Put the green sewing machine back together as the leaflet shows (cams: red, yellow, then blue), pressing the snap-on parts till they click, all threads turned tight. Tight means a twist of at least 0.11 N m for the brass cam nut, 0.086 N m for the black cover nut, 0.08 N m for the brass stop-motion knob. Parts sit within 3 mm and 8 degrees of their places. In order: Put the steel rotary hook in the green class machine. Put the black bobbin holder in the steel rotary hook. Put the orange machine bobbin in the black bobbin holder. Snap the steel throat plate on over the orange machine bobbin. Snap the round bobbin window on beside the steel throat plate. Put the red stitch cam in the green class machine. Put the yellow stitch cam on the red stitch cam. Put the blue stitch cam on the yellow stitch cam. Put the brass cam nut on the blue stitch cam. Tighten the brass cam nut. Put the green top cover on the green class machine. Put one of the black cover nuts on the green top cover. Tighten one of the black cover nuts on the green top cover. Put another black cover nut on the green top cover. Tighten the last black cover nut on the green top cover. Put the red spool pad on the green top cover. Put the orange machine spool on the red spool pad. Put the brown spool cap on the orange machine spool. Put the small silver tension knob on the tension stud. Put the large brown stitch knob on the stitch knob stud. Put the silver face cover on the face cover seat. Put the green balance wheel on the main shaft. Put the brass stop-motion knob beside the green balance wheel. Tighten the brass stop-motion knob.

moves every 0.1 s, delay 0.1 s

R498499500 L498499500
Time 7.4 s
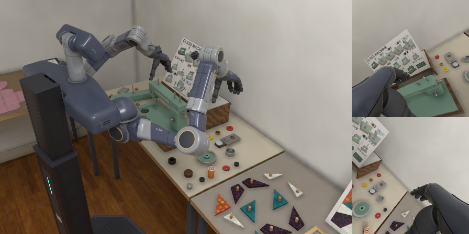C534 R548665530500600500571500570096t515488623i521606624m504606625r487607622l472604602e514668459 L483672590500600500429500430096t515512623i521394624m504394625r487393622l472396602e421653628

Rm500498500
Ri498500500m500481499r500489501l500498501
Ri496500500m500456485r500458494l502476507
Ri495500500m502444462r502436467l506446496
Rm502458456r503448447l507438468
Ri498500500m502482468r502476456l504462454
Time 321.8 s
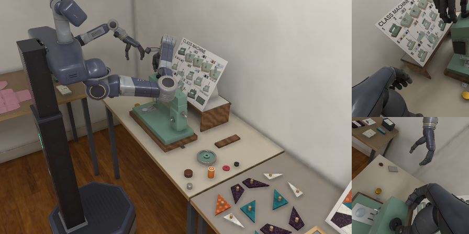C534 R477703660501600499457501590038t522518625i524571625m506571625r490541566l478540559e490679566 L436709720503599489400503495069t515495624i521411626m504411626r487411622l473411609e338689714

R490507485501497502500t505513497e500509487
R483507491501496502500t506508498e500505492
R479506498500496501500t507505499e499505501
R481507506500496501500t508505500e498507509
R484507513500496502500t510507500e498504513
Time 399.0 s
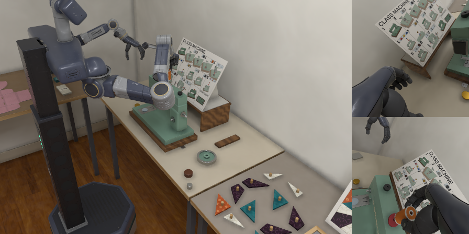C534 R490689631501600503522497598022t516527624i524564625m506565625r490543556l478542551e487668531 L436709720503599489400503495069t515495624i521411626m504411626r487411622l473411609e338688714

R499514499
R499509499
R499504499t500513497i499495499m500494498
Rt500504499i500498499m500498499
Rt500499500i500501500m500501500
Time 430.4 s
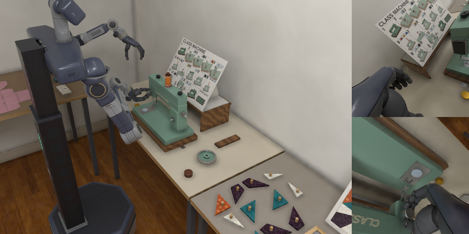C534 R461733655584501555485597521016t513531624i526560625m510563624r490543556l478542551e448736561 L436709720504599489400503495069t515495624i521411626m504411626r487411622l473411609e338688714

R510499503t507540479i495482492m495481491
hold
hold
hold
R507500503
R505500502
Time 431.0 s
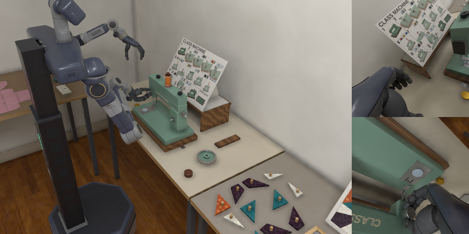C534 R461733655584501555485597521015t512532623i525560624m506563624r490543556l478542551e448736561 L436709720504599489400503495069t515495624i521411626m504411626r487411622l473411609e338688714

R503500501
R501500499
R499500498
R497500498
R497500497
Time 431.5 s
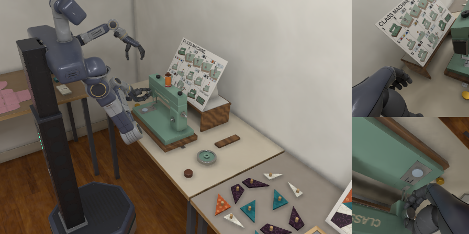C534 R461733655584500554486597522015t512532623i525560624m505563624r490543556l478542551e447736561 L436709721503599489400503495069t515495624i521411626m504411626r487411622l473411609e338688714

R497500497
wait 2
Rt504521493i497491497m500490496
Rt500499500i500499500m500499500
Rt500499500i500501500m500501500
Rt500498500i501503500m500503500
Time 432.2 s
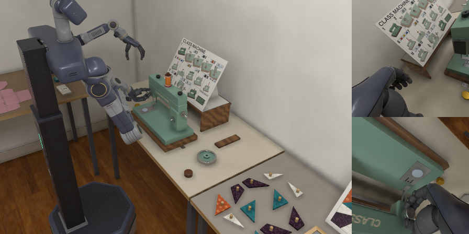C534 R461733654584500554486597522018t511529624i525561625m505564625r490543556l478542551e447736561 L436709721503599489400503495069t515495624i521411626m504411626r487411622l473411609e338688714

Rt500498499i500504499m500504499
R498499498t501492500i500508500m500508500r500499502l500499501
Rt503493500i499507500r500497503l501497503
Rt503496501i499505501m501502501r500499505l500498505
Ri499502501r500499503
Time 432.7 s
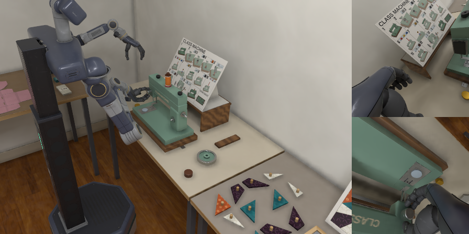C534 R460733654584500554486597522033t512523624i525569625m505572625r490542558l478540552e447736560 L436709721503599489400503495069t515495624i521411626m504411626r487411622l473411609e338688714

Rr500500502l500500503
Rt501501500i499501500r500500504
Rl501500502
Rt501500500
Rr500500502l500500502
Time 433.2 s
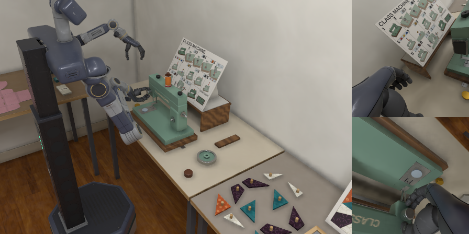C534 R460733654584500554486597522034t514522624i524571625m506571626r490541563l478539557e447736561 L436709721503599489400503495069t515495624i521411626m504411626r487411622l473411609e338688714

Rl500500502
R498500498r500499501
R495500496r500499501
R491501490501501501500t500491500i500508500m500509500
R487503483501502503500t500488500i500512500m500512500
R488506475502504506500e486505480
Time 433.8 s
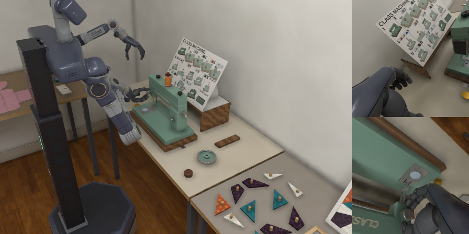C534 R458734652584500554485596522037t515521624i524573625m506573626r490540566l479539560e445737559 L436709721503599489400503495069t515495624i521411626m504411626r487411622l473411609e338688714

R493509467503506510500e500499473
R502512462503507513500e516491467
R512514459503507514500e526484460
R519514457503508515500e526478454
R524512457502509516500e520474449
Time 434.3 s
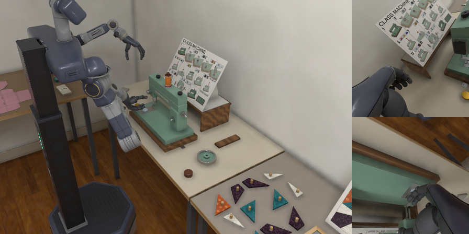C534 R457740635588514546470591529057t515511624i524583625m506583626r490540566l479539560e449734543 L436709721503599489400503495069t515495624i521411626m504411626r487411622l473411609e338688714

R525509458502508517500e511471447
R525507459502508517500e502470446
R526506460502508516500e494469449
R527505461502508516500e490467453
R527505462501508516500e489467459
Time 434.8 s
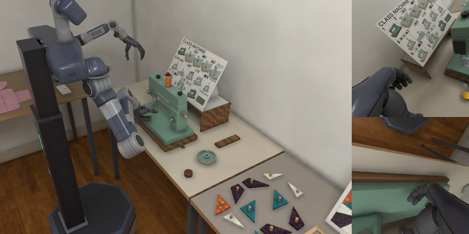C534 R472746609585543532447575540058t515510624i524583625m506583626r490540566l479539560e452714509 L436709720503599489400503495069t515495624i521411626m504411626r487411622l473411609e338688714

R527504462501508516500e488467466
R526503463501508516500
R525503463501508516500
R525503463501509516500
R524502464500509516500e493482488
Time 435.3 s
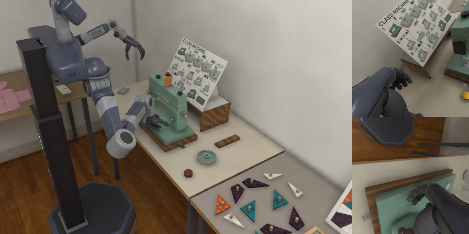C534 R485749591574564522435557550058t515510624i524583625m506583626r490540566l479539560e447700495 L436709720503599489400503495069t515495624i521411626m504411626r487411622l473411609e338688714

R523502464500508516500
R523502464500508516500
R523502464500509516500
R522503465500509516500
R521504465500509516500
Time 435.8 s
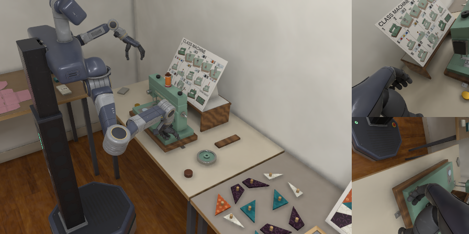C534 R499751568551585511430534563058t515510624i524583625m506583626r490540566l479539560e445692491 L436709720503599489400503495069t515495624i521411626m504411626r487411622l473411609e338688714

R520504464499509515500e511493503
R519504465499509515500e514492504
R519505465499509515500e517495507
R518507465499509515500e518497509
R517508465499509515500e520497511
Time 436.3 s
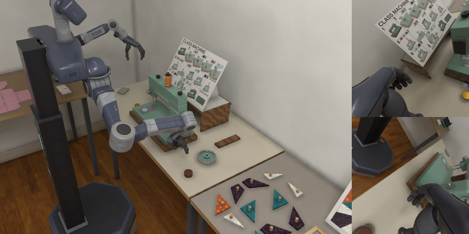C534 R509754550527596505434516573058t515510624i524583625m506583626r490540566l479539560e451690493 L436709720503599489400503495069t515495624i521411626m504411626r487411622l473411609e338688714

R515510468499509514500
R513511473498508512500
R510509480498506509500
R506506487499504506500
R502504493499502503500
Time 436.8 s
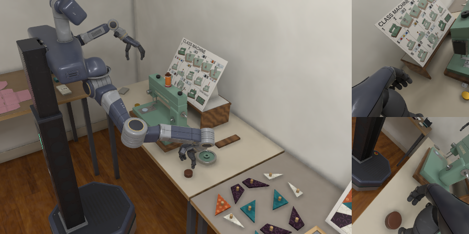C534 R516759534503600501443501582058t515510624i524583625m506583626r490540566l479539560e461690500 L436709720503599489400503495069t515495624i521411626m504411626r487411622l473411609e338688714

R500501497499501501500
hold
hold
R499500500
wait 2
R499500501
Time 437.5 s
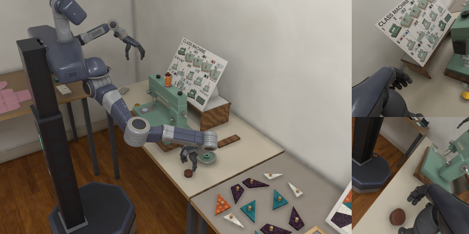C534 R517760533500600500445500584058t515510624i524583625m506583626r490540566l479539560e463690501 L436709720503599489400503495069t515495624i521411626m504411626r487411622l473411609e338688714

hold
hold
hold
R498504500
R498509499
R498515499
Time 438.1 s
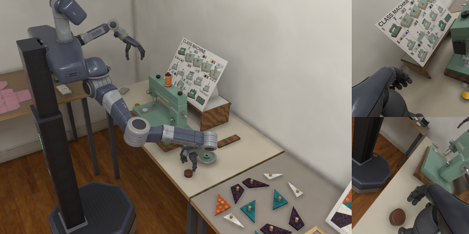C534 R517761533500600500445500584058t515510624i524583625m506583626r490540566l479539560e462691502 L436709720503599489400503495069t515495624i521411626m504411626r487411622l473411609e338688714

R498519499e504506506
R499519499
R499516499
R499510500
R499504500
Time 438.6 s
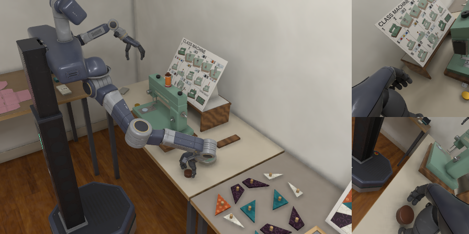C534 R516771532500600500445500584058t515510624i524583625m506583626r490540566l479539560e464695505 L436709720503599489400503495069t515495624i521411626m504411626r487411622l473411609e338688713

hold
R499500500
hold
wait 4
R498498500
hold
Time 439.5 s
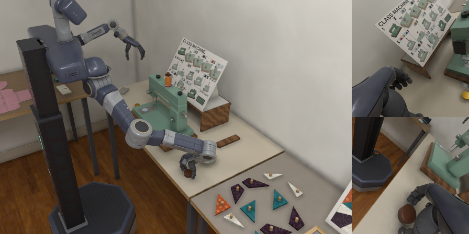C534 R516772533500600500445500584058t515510624i524583625m506583626r490540566l479539560e464695505 L436709720503599489400503495069t515495624i521411626m504411626r487411622l473411609e338688713

hold
hold
R500500499t500507500i500495500m500495500
Rt500511500i500491500m500490500
Rt500513500i500488500m500488500
Rt500511500i500488500m500487500
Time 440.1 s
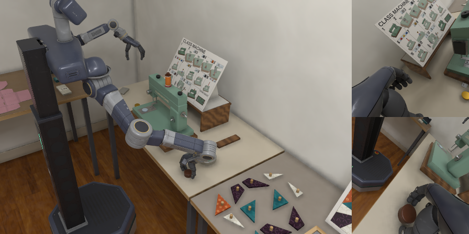C534 R516772532500600500445500584048t515516624i524579625m506578626r490540566l479539560e464695505 L436709720503599489400503495069t515495624i521411626m504411626r487411622l473411609e338688713

Rt500505500i500493500m500498500
Rt500505498i500499499m500497498r500500499l500500499
Rt501514497i499498499m500495497r500500497l501500497
Rt502520495i499494498m499491496
Rt502518496r500500497
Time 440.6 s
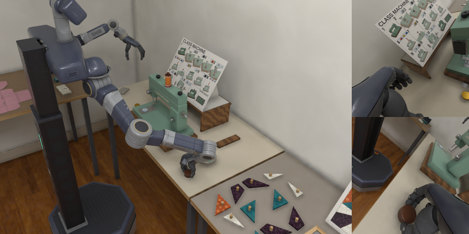C534 R516772532500600500445500584036t515521624i524572625m507572625r490540565l479539559e464695505 L436709720503599489400503495069t515495624i521411626m504411626r487411622l473411609e338688713

Rt501519495i499490498m499488497r500500497l501500497
hold
Rm500489497r500500497
Rr500500497l500500498
R500496500
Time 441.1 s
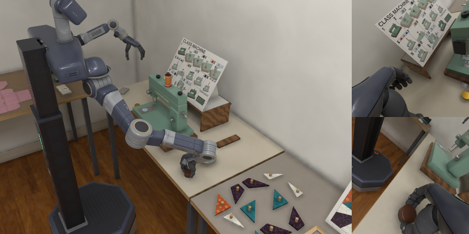C534 R516772532500600500445500584034t515522624i524571625m506572625r491540561l480539555e464695505 L436709720503599489400503495069t515495624i521411626m504411626r487411622l473411609e338688713

R500492500
R499488501500498498500r499501498l500501498
R499486503499495496500
R499486505498493494500
R498488508497490492500
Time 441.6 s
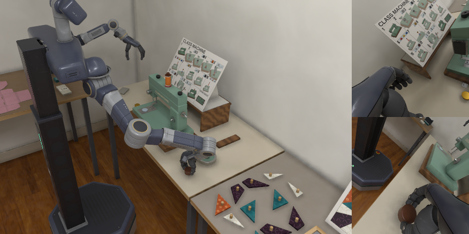C534 R516768533503600499442502582034t515522624i524571625m506572625r490540557l479540552e463693503 L436709720503599489400503495069t515495624i521411626m504411626r487411622l473411609e338688713

R497491510497488490500r500502499l500501499e494491491
R496494511497487488500e492491490
R494496512497487488500
R493497512496487488500
R493497512496488488500
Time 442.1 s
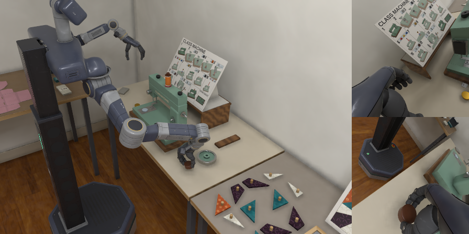C534 R516764539523597496428520566034t515522624i524571625m506572625r490542556l478541551e458689498 L436709720503599489400503495069t515495624i521411626m504411626r487411622l473411609e338688714

R493497512497488488500
R492497512497488487500
R491497512496488487500e492494493
R491497512496488487500
R492497512496488487500t499519496r500501500l500501500
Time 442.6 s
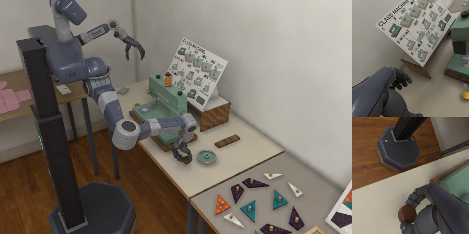C534 R513762545547588497422543546034t515522624i524571625m506572625r490542556l478541551e453687493 L436709720503599489400503495069t515495624i521411626m504411626r487411622l473411609e338688714

R491496512496489487500
R491496512496489487500
R491496513495489487500
R491497513495489487500t502520495i499492499
R491496513495489486500
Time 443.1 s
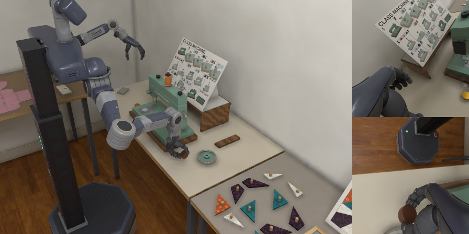C534 R509760553568574503428565524034t513522624i524571625m506572625r490543556l478542551e449685491 L436709720503599489400503495069t515495624i521411626m504411626r487411622l473411609e338688714

R490496513495490486500
R490495513495490486500
R491495513495490487500
R491495513495490487500
R491495513494490486500
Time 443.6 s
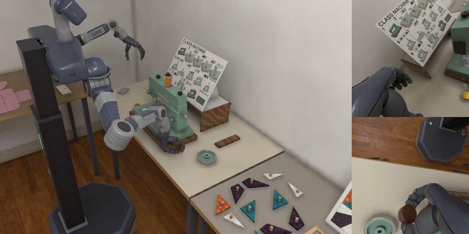C534 R505757560583554512445583504034t514522624i524571625m506572625r490543556l478542551e448686490 L436709720503599489400503495069t515495624i521411626m504411626r487411622l473411609e338688714

R491494513494490486500
R491494514493490486500
R490494514493491486500
R490493514493491486500
R491493515492491486500
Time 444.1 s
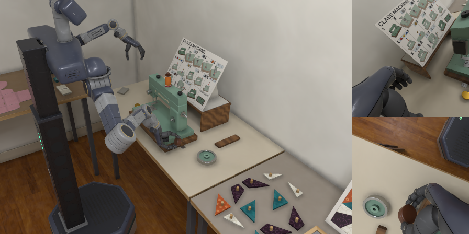C534 R501753569591533523470594485034t514522624i524571625m506572625r490543556l478542551e448692492 L436709720503599489400503495069t515495624i521411626m504411626r487411622l473411609e338688714

R491493516492491486500
R491493516492491486500
R490492516491492487500
R490491516490492487500e513516518
R490492517490492487500
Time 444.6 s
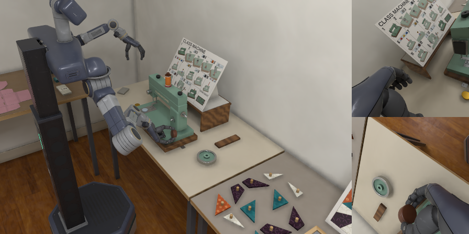C534 R496749578593514535498594467034t514522624i524571625m506572625r490543556l478542551e454699499 L436709720503599489400503495069t515495624i521411626m504411626r487411622l473411609e338688714

R490493518490492488500
R490493519489492489500t503520495i499491498
R490494521488493489500
R490495522488493489500e510519529
R492499520489494491500
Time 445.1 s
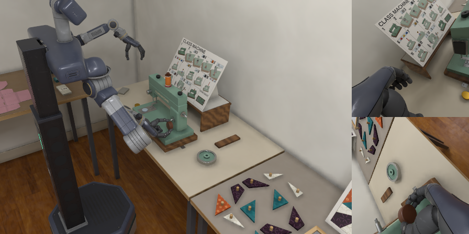C534 R490744591587502549528581448034t515522624i524571625m506572625r490543556l478542551e463710515 L436709720503599489400503495069t515495624i521411626m504411626r487411622l473411609e338688714

R494502517491496493500
R497504512494498496500
R499504508497499498500
R499502503499499499500
hold
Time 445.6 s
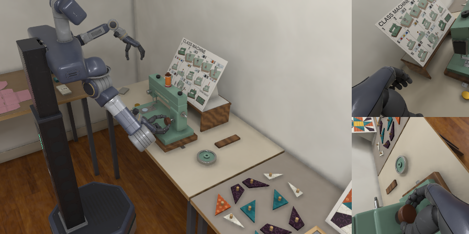C534 R488745599584500554538571440034t515522624i524571625m506572625r490543556l478542551e465715523 L436709721503599489400503495069t515495624i521411626m504411626r487411622l473411609e338688714

R499500499
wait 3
R500500499
R501500498
hold
hold
